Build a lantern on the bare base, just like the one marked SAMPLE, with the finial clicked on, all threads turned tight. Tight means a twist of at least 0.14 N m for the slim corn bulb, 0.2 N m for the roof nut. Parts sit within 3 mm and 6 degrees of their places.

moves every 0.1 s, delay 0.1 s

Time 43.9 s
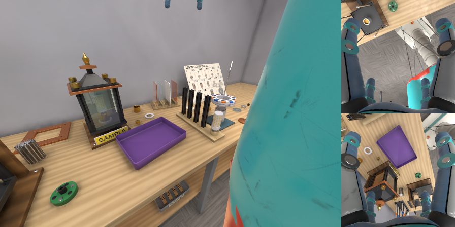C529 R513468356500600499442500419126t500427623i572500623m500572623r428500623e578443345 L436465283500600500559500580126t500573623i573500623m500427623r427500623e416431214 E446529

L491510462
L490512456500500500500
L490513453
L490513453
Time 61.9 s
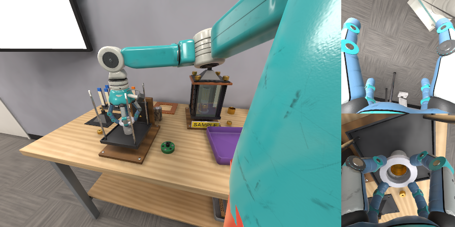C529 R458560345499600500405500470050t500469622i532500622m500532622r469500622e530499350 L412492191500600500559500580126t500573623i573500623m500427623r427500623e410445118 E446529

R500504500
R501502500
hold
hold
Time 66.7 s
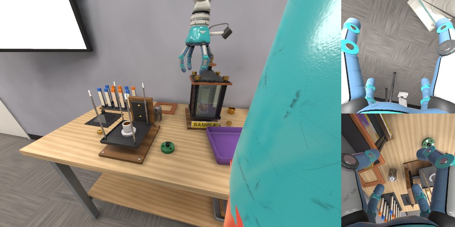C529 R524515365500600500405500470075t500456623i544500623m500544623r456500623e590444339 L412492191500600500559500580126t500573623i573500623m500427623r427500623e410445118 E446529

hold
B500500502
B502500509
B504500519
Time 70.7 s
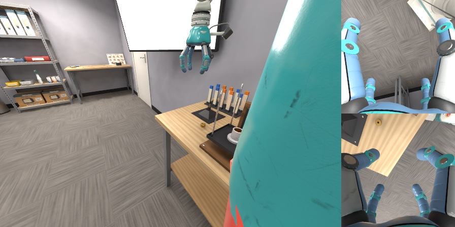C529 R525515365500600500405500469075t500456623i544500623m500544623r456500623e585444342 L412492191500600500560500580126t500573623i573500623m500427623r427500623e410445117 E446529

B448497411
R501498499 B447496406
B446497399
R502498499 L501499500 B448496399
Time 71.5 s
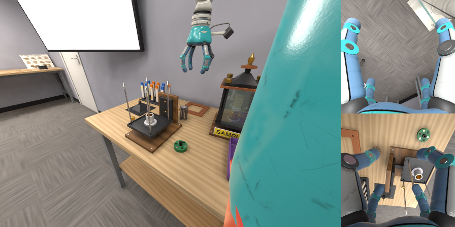C529 R525515365500600500405500469075t500456623i544500623m500544623r456500623e587444341 L412492191499600501559500580126t500573623i573500623m500427623r427500623e410445118 E446529

B476494437
R498500500 B485494449
R497500502 L498500501 B493494468
hold
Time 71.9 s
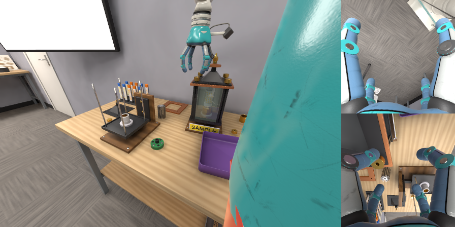C529 R525515365500600500405500469075t500456623i544500623m500544623r456500623e590444338 L412492191499600500559500580126t500573623i573500623m500427623r427500623e410445118 E446529

R498498499 L499499498
R499499499 L501498498
hold
hold
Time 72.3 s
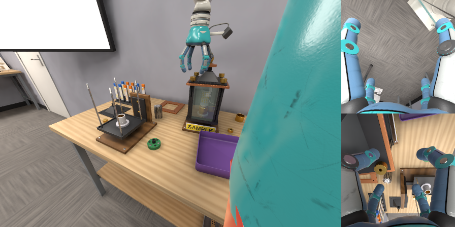C529 R524515365500600500405500469075t500456623i544500623m500544623r456500623e590445339 L412492191499600501559500580126t500573623i573500623m500427623r427500623e410445118 E446529

hold
hold
hold
hold
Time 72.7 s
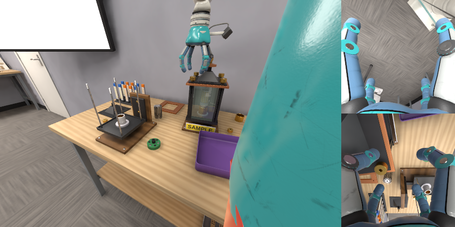C529 R524515365500600500405500469075t500456623i544500623m500544623r456500623e590444339 L412492191500600501559500580126t500573623i573500623m500427623r427500623e410445118 E446529

R506486506500502500500t500504501i496500500m500496501r504500501 B500500500
R512473513500505500500t500505501i495500500m500495501r505500501
R518462517500507500500t500505500i495500500m500495500r505500500
R522459521500509500500t500504500i495500500m500495500r505500500
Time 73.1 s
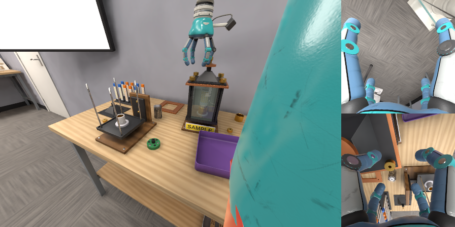C529 R530502371500600500403500478065t500461623i540500623m500539623r460500623e592439335 L412492191500600501559500580126t500573623i573500623m500427623r427500623e410445118 E446529

R528468526500511500500t500510498i486500497m500486497r514500497
R536480529500513500500t500502500i498500500m500498500r502500500
R542490530500515500500
R545497529500516500500
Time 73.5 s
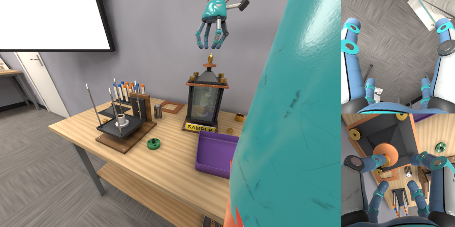C529 R547495384500600500400500499057t500464623i535500623m500535623r465500623e594433329 L412492191500600501559500580126t500573623i573500623m500427623r427500623e410445118 E446529

R546504526500516500500
R546511521500516500500
R543522516500515500500
R539532512500513499500
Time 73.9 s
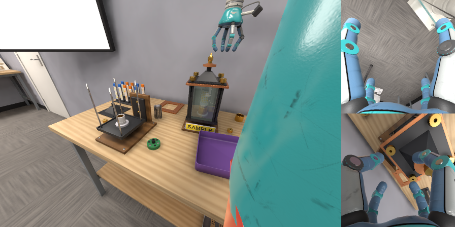C529 R566503392499600499402500522059t500464623i537500623m500536623r463500623e595432327 L412492191500600501559500580126t500573623i573500623m500427623r427500623e410445118 E446529

R537537509501511499500
R536539507501511500500
R536539504500511500500
R534541503500511500500
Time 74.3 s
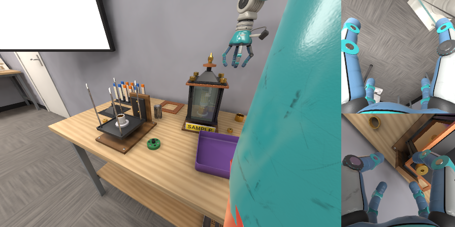C529 R580518395500600500407500536060t500464623i537500623m500536623r463500623e595435330 L412492191500600501559500580126t500573623i573500623m500427623r427500623e410445118 E446529

R528545502500509500500
R522548500500505500500
R519549499500504500500
R518549498501505500500
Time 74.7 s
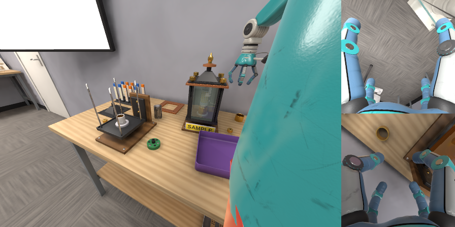C529 R591539395500600499411500546060t500464623i537500623m500536623r463500623e595444335 L412492191500600501559500580126t500573623i573500623m500427623r427500623e410445118 E446529

R517550498501506500500
R517551498500505500500
R517550499500505500500
R516548499500505500500
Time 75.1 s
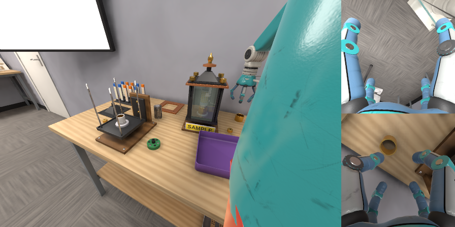C529 R600565394499600500416500554060t500464623i537500623m500536623r463500623e593458342 L412492191500600501559500580126t500573623i573500623m500427623r427500623e410445118 E446529

R513539498500504500500
R510529498
R506515499501501499500
hold
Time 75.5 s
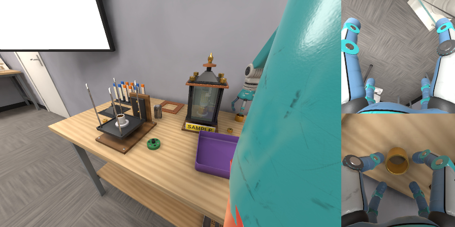C529 R604576393500600500417500556060t500464623i537500623m500536623r463500623e592469344 L412492191500600501559500580126t500573623i573500623m500427623r427500623e410445118 E446529

hold
hold
hold
hold
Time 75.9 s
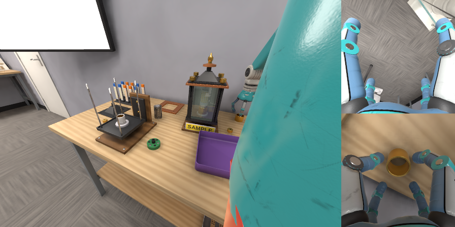C529 R603576393500600500417500556060t500464623i537500623m500536623r463500623e592469344 L412492191500600501559500580126t500573623i573500623m500427623r427500623e410445118 E446529

R499499500
hold
hold
R500499500
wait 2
R501507501t500505500i495500500m500495500r505500500
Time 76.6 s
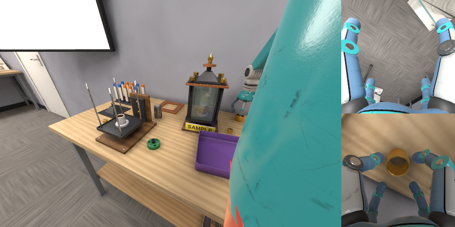C529 R603576393500600500417500556060t500464623i537500623m500536623r463500623e592469344 L412492191500600501559500580126t500573623i573500623m500427623r427500623e410445118 E446529

R502514502
R502516501t500505500i495500500m500495500r505500500e502520499 Le500500501
R501514500t500505500i495500500m500495500r505500500e505519498
R501508499t500505500i495500500m500495500r505500500e503512499
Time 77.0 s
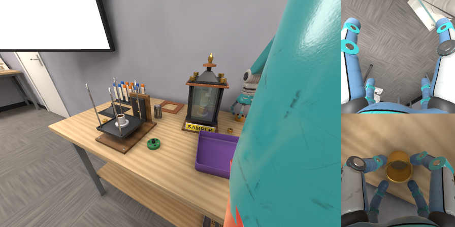C529 R604583394500600500417500556048t500469623i532500623m500531623r469500623e593477344 L412492191500600500560500580126t500573623i573500623m500427623r427500623e410445118 E446529

Rt500505500i495500500m500495500r505500500e501504500
R500499500t500505500i495500500m500495500r505500500
Rt500505500i495500500m500495500r505500500
Rt500500499i500500499m500500499r505500500
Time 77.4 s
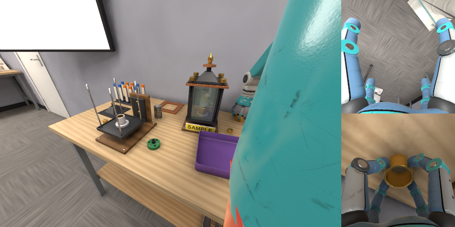C529 R604584394500600500417500556040t500474624i528500624m500528624r474500623e593478344 L412492191500600501559500580126t500573623i573500623m500427623r427500623e410445118 E446529

Rt500507497i490500496m500490496r509500497
R500499500t500521490i471500485m500471485r527500486
R500497500t500527486i463500478m500464478r534500478
R500492500i465500479m500465479r533500479
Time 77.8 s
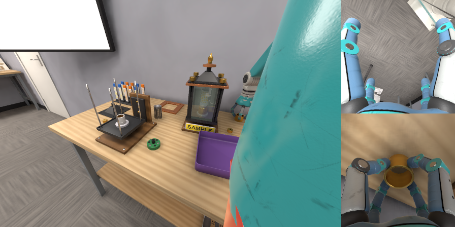C529 R604583394500600500417500556037t500476623i526500622m500526622r476500622e593478344 L412492191500600500559500580126t500573623i573500623m500427623r427500623e410445118 E446529

R500486500i466500480m500466480
R500482499r532500480
R501482499
R501488500
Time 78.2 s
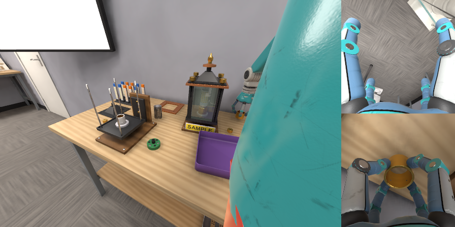C529 R604576394500600500417500556037t500476623i526500622m500526622r476500622e594471344 L412492191500600501559500580126t500573623i573500623m500427623r427500623e410445118 E446529

Rt500526485i464500478m500464478r534500478
R500499500t500529483i460500474m500460474r538500474
Rt500531480i457500469m500457469r541500469
R499496500t500533478i456500467m500456467r542500467
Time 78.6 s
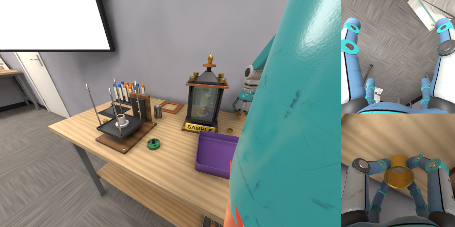C529 R604576394500600500417500556036t500476623i526500622m500526622r476500622e594471343 L412492191500600501559500580126t500573623i573500623m500427623r427500623e410445118 E446529

R494485501
R488473503500499500500
R483462505500498500500
R480455506500498500500
